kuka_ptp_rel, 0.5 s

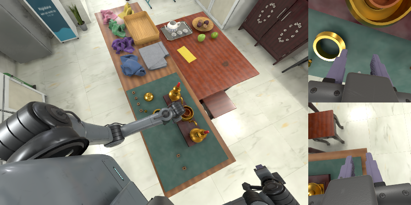R joints 1 -1 21 113 -7 -79 2, 508 -403 316, 54 -16 -82, -29 -96 0, 26. L joints 5 -2 -22 87 6 -92 2, 432 95 148, 0 0 -100, -24 -97 0, 49. Torso joints 670. Base. Camera 199 40 978, 25 26 -93, 72 -70 0

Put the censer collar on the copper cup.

R: PTP_REL {A1 -0.05, A2 -0.02, A3 0.01, A4 0.03, A5 0.00, A6 0.01, A7 -0.01}
L: PTP_REL {A1 -6.86, A2 2.21, A3 7.87, A4 -1.06, A5 -5.59, A6 8.35, A7 -8.22}
L: GRIP(29.9)
